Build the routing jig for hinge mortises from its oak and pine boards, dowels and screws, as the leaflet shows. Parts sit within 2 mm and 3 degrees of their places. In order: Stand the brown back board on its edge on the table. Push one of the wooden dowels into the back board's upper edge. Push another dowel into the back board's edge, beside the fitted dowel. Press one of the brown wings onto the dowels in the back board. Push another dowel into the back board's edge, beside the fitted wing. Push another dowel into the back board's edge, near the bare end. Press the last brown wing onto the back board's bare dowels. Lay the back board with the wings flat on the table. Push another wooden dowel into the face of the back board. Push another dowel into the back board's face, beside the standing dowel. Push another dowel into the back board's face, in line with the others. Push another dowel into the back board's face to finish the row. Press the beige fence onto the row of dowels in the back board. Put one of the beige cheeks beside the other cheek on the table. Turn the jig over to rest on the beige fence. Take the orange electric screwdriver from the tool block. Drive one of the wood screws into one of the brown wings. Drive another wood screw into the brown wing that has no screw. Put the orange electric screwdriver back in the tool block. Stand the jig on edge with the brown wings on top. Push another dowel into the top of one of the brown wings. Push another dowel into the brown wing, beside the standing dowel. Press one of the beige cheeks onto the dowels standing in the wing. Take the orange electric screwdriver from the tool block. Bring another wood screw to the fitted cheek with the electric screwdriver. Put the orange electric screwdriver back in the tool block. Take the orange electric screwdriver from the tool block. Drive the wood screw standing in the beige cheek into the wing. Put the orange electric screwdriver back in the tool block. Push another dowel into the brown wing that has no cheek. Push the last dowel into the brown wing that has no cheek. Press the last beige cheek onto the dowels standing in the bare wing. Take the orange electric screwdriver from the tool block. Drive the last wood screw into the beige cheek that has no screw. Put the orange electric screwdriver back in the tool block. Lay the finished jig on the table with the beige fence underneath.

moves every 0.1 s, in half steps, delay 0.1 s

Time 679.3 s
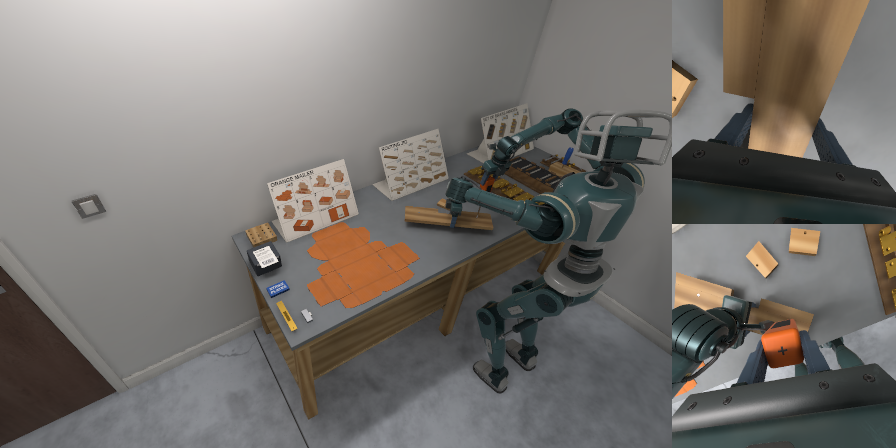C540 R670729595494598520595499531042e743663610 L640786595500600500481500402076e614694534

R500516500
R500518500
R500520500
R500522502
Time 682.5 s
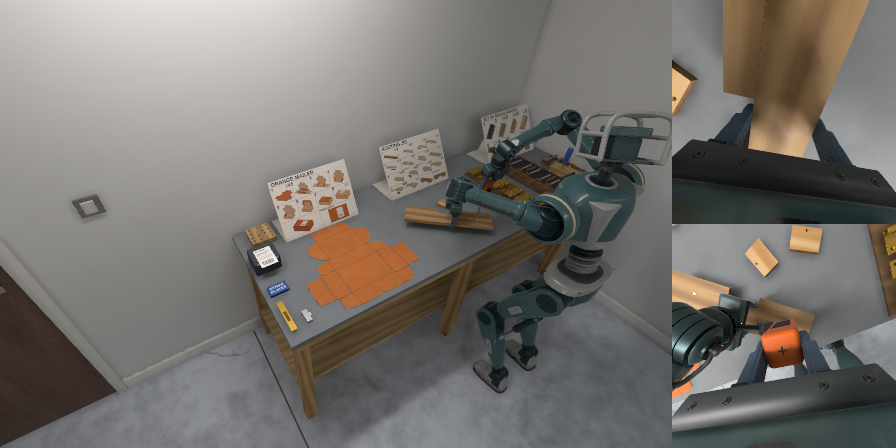C540 R670733595494598521595499532042e742664610 L640786595500600500480500402076e614695534

hold
R501528504
hold
R500528502
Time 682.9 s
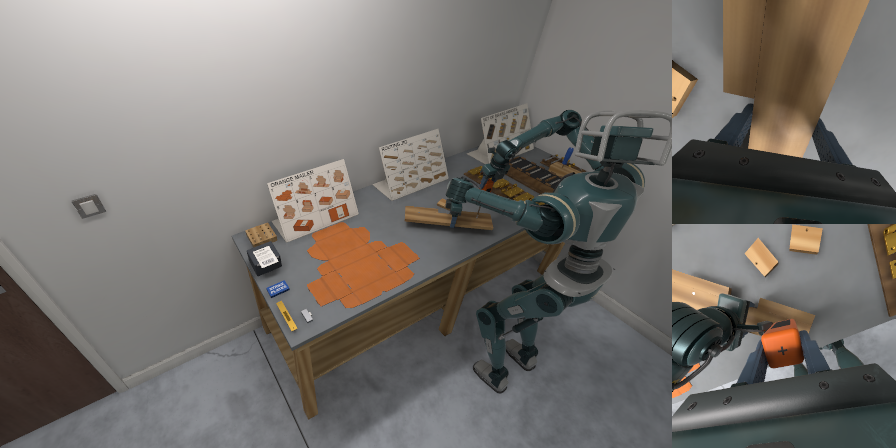C540 R670733595494598521595499532042e742664610 L640786595500600500480500402076e614695534

R500528502
hold
R498528502
R499528504
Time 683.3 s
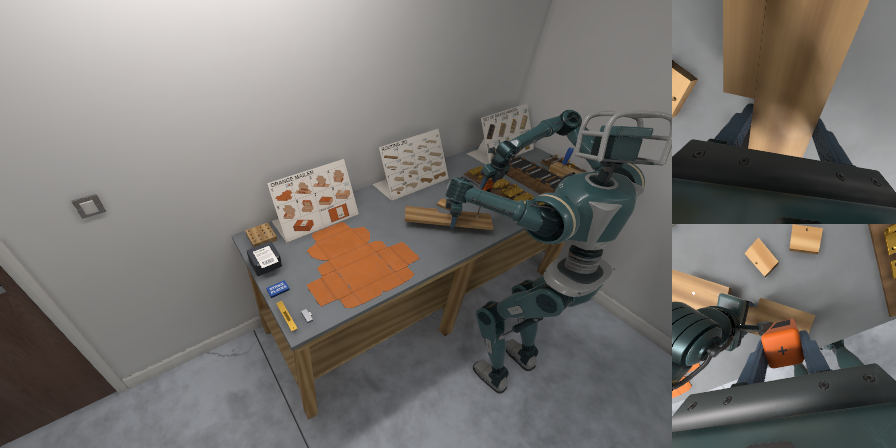C540 R670734595494598521595499533042e742664610 L640786595500600500480500402076e614695534

R500530502
hold
R500530502
hold
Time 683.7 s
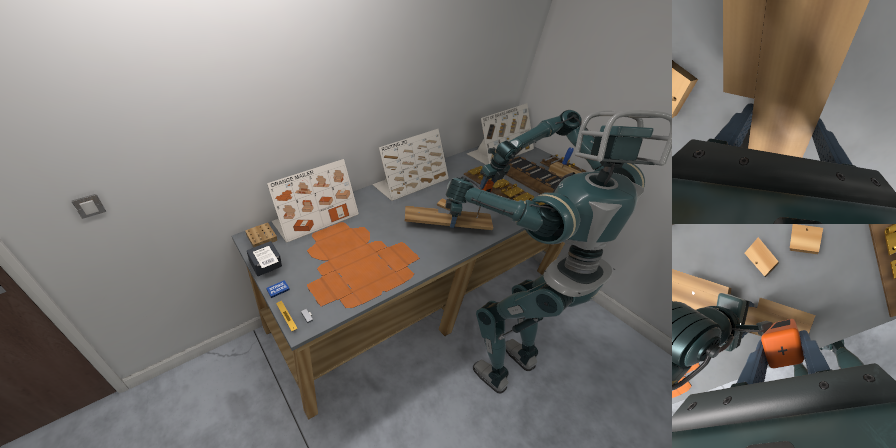C540 R670734595494598521594499533042e742665610 L640786595500600500480500402076e614695534

R499530504
hold
hold
hold
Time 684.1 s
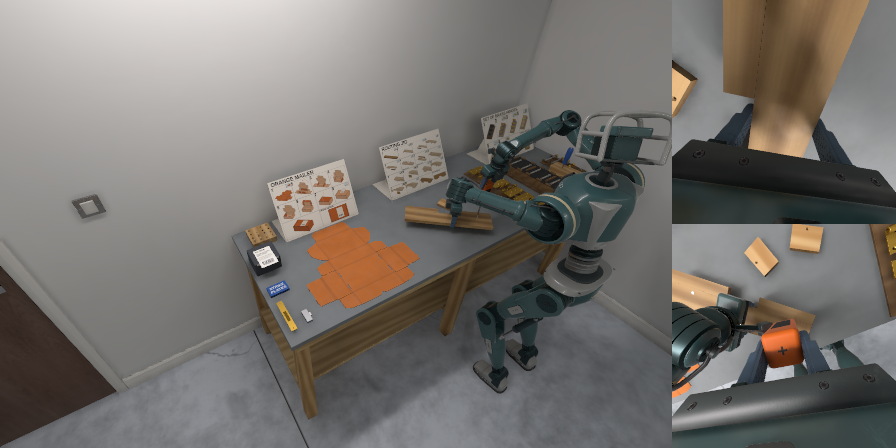C540 R670734595494598521595499533042e741665610 L640786595500600500480500402076e614695534

R500528502
hold
hold
hold
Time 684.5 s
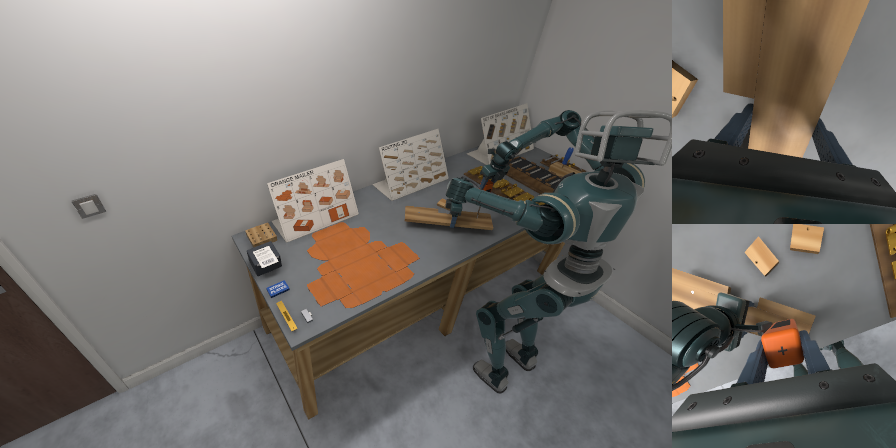C540 R670735595494598521594499533042e741665610 L640786595500600500480500402076e614695534

hold
hold
R501498504 L500504500500500500500
R503470504498508500500
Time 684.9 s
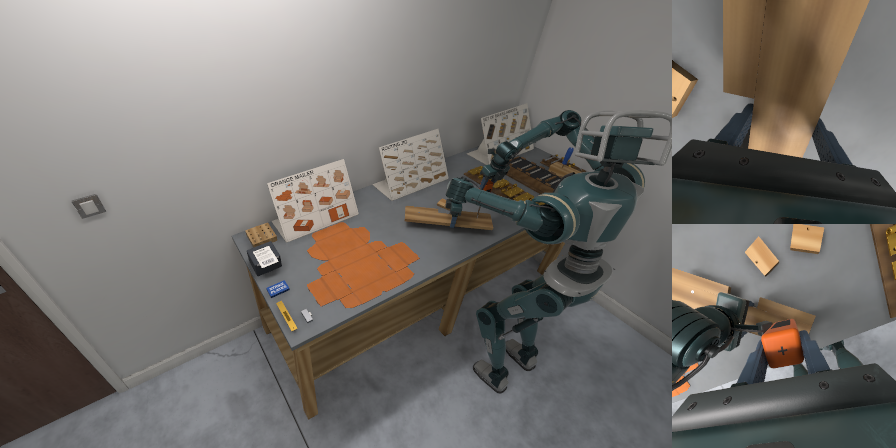C540 R670735595494598521594499533042e741665610 L640786595500600500480500402076e614695534

R512444510496516503500
R528434519495526505500
R556452539493534505500e562470517
R581476557492540503500e584478528
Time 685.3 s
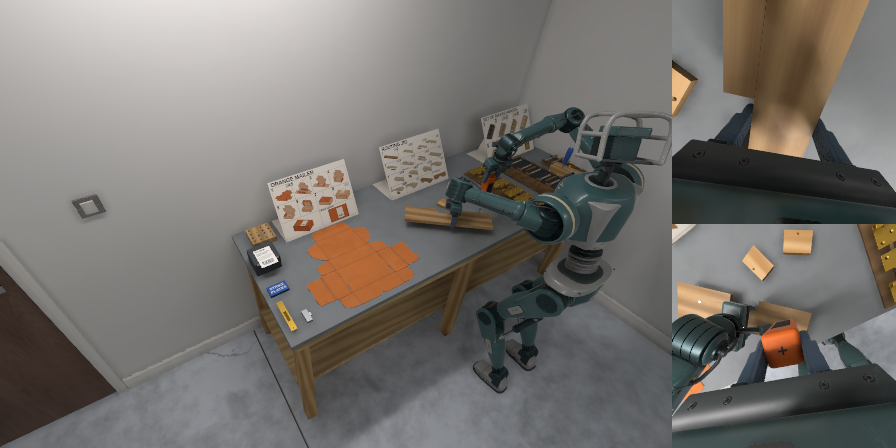C540 R673725597494598519598502522042e746661611 L640786595500600500480500402076e614695534

R593492565492544503500e595490532
R595496566492544503500e599498531
R595498564494542503500e598502525
R595498566494544501500e597506519
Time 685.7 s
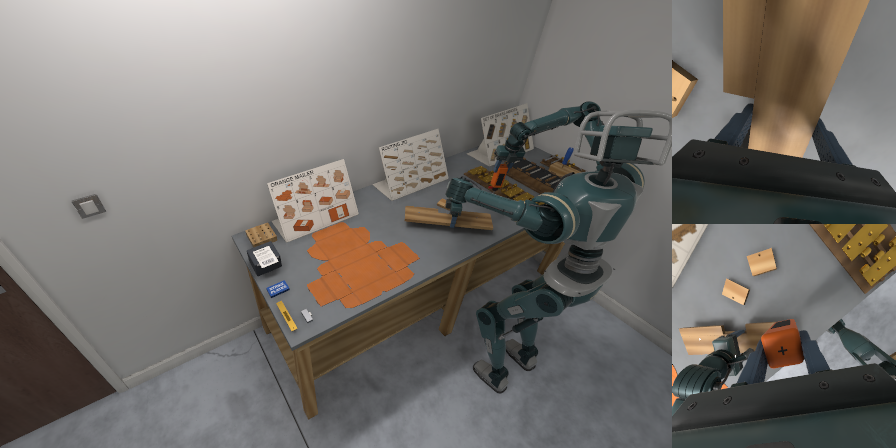C540 R691722610496599515600505492042e766659617 L640786595500600500480500402076e614694534

R595498564494544501500e594512514
R597498566494544501500e595514507
R597498566494542501500e592516502
R595498566494542501500e587520497
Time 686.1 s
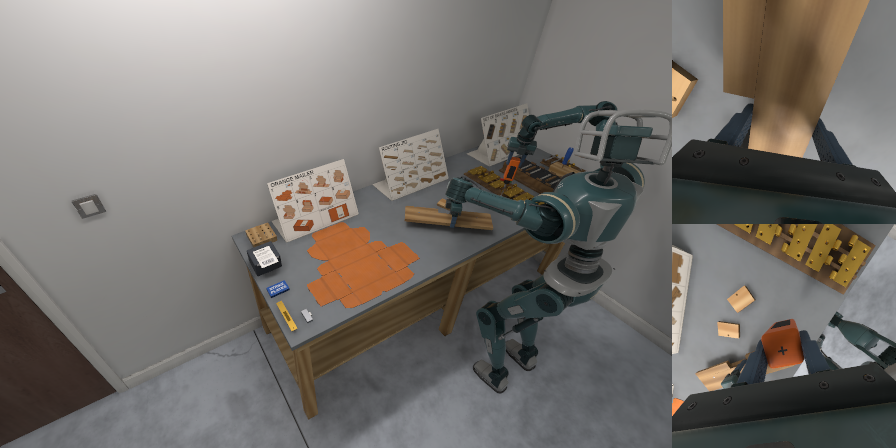C540 R711722624499599511592505460042e786661621 L640786595500600500480500402076e614694534

R595498564494544499500e580522494
R595498564496544499500e574524491
R593498567496544499500e567524490
R596498568496544499500e563526489
